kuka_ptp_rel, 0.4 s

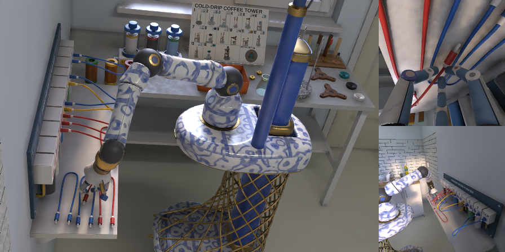R joints -12 67 46 83 -77 69 98, 540 268 26, 27 -31 -91, 93 -18 33, 15, tips 0 -16 146, 14 8 145, -13 7 146. Torso joints 563. Base. Camera 508 1518 1253, -17 -79 -59, -98 11 14

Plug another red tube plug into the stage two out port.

PTP_REL {A1 -0.03, A2 0.00, A3 -0.03, A4 0.10, A5 -0.02, A6 -0.04, A7 0.11}
GRIP(0.0)
SET_thumb({thumb_x 0.0, thumb_y 13.4, thumb_z -6.0})
SET_index({index_x -15.5, index_y -8.9, index_z -9.5})
SET_middle({middle_x 15.6, middle_y -8.9, middle_z -10.0})
